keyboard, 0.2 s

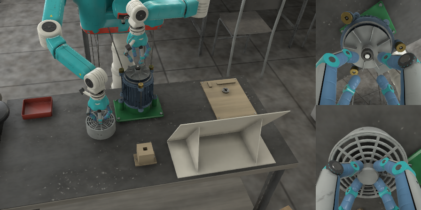R -210 1035 1010, -1 100 0, 98 1 19, 27, tips 0 -20 123, 19 0 123, 0 21 123, -21 0 123. L -55 825 1158, 0 100 0, -91 0 -42, 42, tips 0 27 123, 28 0 123, 0 -28 123, -28 0 123. Base. Camera 1118, 2 69 73, 100 -4 0

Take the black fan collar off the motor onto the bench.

R> x15 middle 0 -1 0 L> f1 e1
